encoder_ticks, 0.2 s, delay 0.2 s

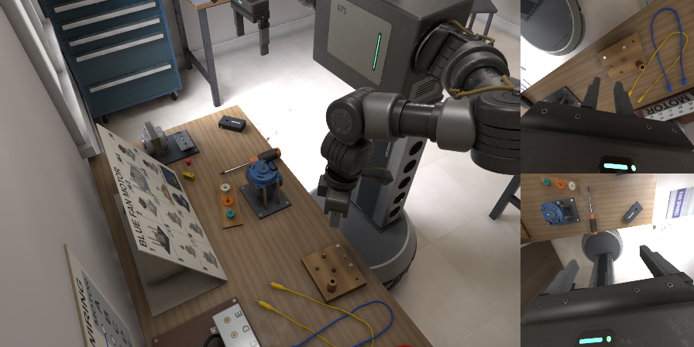R joints 155 21 -120 129 -48 45 -161, 356 -149 375, 0 0 -100, 0 -100 0, 110. L joints 118 45 -120 128 -71 10 121, 426 304 171, 0 0 -100, 74 67 0, 26. Torso joints 700. Base. Camera 819 681 895, -33 -59 -74, -85 53 -5
3812,2292,686,3520,1500,2556,215,110,3391,2564,682,3505,1245,2157,3429,26,700,0,0,2048

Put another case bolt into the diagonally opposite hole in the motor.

3812,2293,686,3519,1500,2556,214,110,3319,2671,636,3481,1251,2058,3302,26,700,0,0,2048
